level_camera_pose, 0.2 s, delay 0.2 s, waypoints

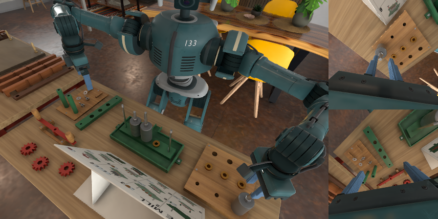R -303 448 594, 0 100 0, 56 0 -83, 110. L 271 493 189, -1 100 -1, 2 1 100, 30. Base. Camera 1475, 3 72 70, 100 -5 0
R424612398500600500556500417110 L568623297499600499502501600030 B500500500

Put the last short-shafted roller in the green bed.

R424612398500600500557500418110 L570625295499600499502501600030
